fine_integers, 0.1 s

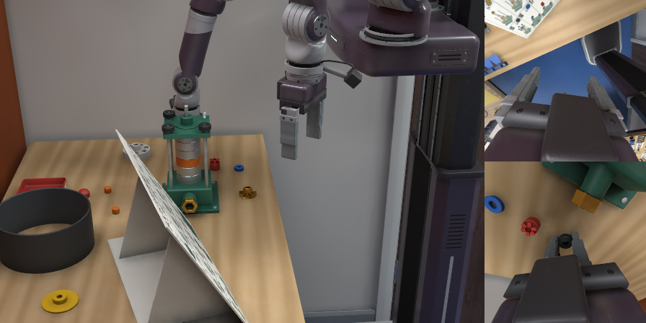R 468 -202 30, 0 0 -100, 84 54 0, 28. L 260 332 315, 0 0 -100, -57 -82 0, 94. Base. Camera 466 1516 855, -7 -90 -44, -100 8 -1
46756,-20227,3032,-15050,-27538,-13,2774,25963,33234,31464,-29988,9328,-23,9400,0,0,0

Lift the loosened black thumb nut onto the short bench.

46780,-20212,1779,-15354,-27433,64,0,25970,33267,31438,-30000,9334,-13,9400,13,-4,0
